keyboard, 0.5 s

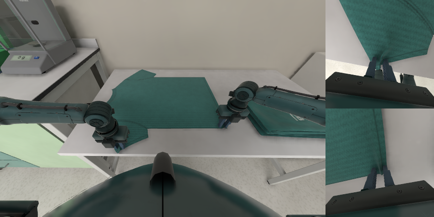R 302 449 324, 0 100 2, 100 0 -1, 19. L -185 449 213, 1 100 1, 100 -1 -1, 20. Base. Head 0 46. Camera 463, 0 72 70, 100 0 0

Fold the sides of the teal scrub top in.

R> w1 x5 L> x5
